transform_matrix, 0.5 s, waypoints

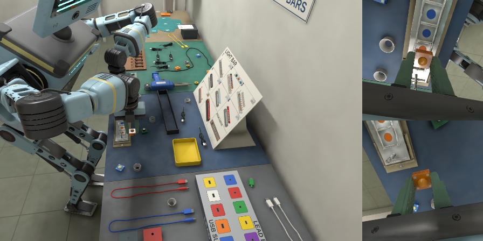R 441 -179 93, 0 0 -100, 96 28 0, 25. L 323 50 70, 0 0 -100, -96 -28 1, 25. Base. Camera 691 -859 770, -6 75 -66, 99 12 4
right matrix: -0.281 0.960 0.001 0.441 0.960 0.281 -0.005 -0.179 -0.005 -0.001 -1.000 0.093; gripper: 0.025
left matrix: 0.278 -0.961 -0.005 0.323 -0.961 -0.278 -0.002 0.050 0.001 0.005 -1.000 0.070; gripper: 0.025
base: 0.000 0.000 0.000

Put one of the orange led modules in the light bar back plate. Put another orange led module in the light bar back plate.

right matrix: -0.281 0.960 0.000 0.442 0.960 0.281 -0.005 -0.179 -0.005 -0.001 -1.000 0.093; gripper: 0.020
left matrix: 0.275 -0.961 -0.004 0.323 -0.961 -0.275 -0.003 0.050 0.002 0.004 -1.000 0.038; gripper: 0.020
